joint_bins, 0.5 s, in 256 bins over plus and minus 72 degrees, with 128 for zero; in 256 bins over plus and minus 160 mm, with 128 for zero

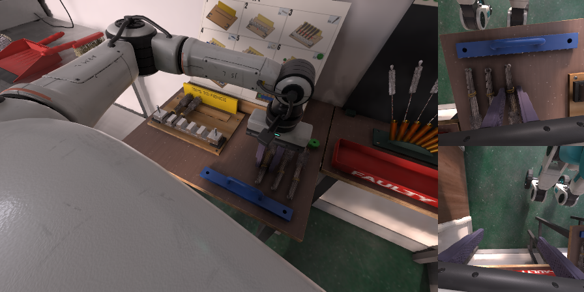R joints 118 76 -87 119 -68 113 -132, 330 -345 224, 0 0 -100, 0 100 0, 128. L joints 85 33 -92 105 -95 86 -96, 431 116 15, 0 0 -100, -21 98 0, 27. Torso joints 251. Base. Head 38 52. Camera 129 46 453, 49 38 -78, 62 -79 0

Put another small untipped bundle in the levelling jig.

128 128 128 128 128 128 128 255 132 129 131 129 133 132 128 0 128 128 128 128 128 128
